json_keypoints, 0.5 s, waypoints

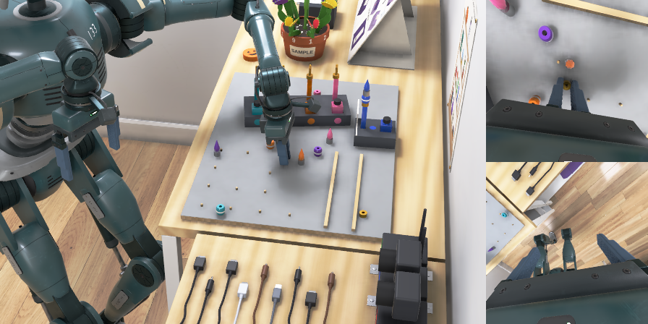R 368 -195 1089, 0 0 -100, 0 -100 0, 110. L 454 318 828, 13 6 -99, 41 -91 -1, 15. Base. Camera 1330 -985 1967, -49 64 -59, 80 60 -1
{"right": {"points": [368.3, -194.5, 1208.9, 368.2, -129.5, 1088.8, 368.2, -259.5, 1088.9]}, "left": {"points": [439.1, 310.7, 947.2, 461.5, 302.2, 828.3, 447.2, 334.1, 828.5]}, "base": [0.0, 0.0, 0.000]}

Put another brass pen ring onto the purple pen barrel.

{"left": {"points": [344.6, 430.6, 1065.3, 363.9, 429.0, 946.4, 355.7, 447.3, 946.5]}, "base": [-0.3, 0.1, 0.000]}
